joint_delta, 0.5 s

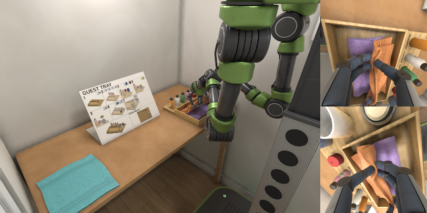R joints 0 -14 129 -12 -67 -162, 456 -241 88, 16 0 -99, -94 29 -15, 0, tips 0 -6 141, 12 12 145, -12 11 145. L joints -50 6 108 -36 -79 -135, 449 -88 84, 17 0 -99, 99 0 17, 2, tips 0 8 142, 12 -12 146, -12 -11 145. Torso joints 638. Base. Camera -172 787 677, 63 -60 -50, -69 -72 -2

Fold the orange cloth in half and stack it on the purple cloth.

R499419508489590524500t500516491i500485493m500483492 L459455501455526563498t500482491i500518492m500517492 B500500500
